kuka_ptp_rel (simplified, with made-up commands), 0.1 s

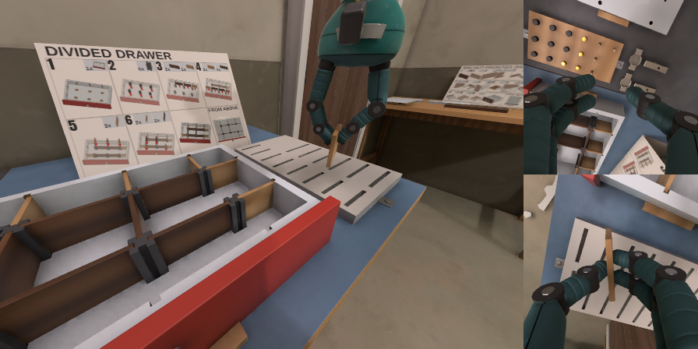R joints 105 89 -94 130 99 -74 27, 355 -276 112, 1 1 -100, 84 53 1, 0, tips 0 -9 145, 12 8 147, -12 8 146. L joints 107 97 -81 110 -69 94 61, 393 366 234, 0 -1 -100, 91 41 0, 31, tips 0 25 145, 12 -23 147, -12 -23 147. Torso joints 474. Base. Head -30 30. Camera 186 -46 190, 75 -44 -50, -50 -86 0

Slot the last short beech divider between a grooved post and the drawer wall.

R: PTP_REL {A1 1.63, A2 -1.47, A3 0.08, A4 0.47, A5 0.83, A6 -0.28, A7 -1.66}
L: PTP_REL {A1 0.11, A2 0.07, A3 0.08, A4 0.04, A5 0.03, A6 0.08, A7 0.03}
L: GRIP(31.1)
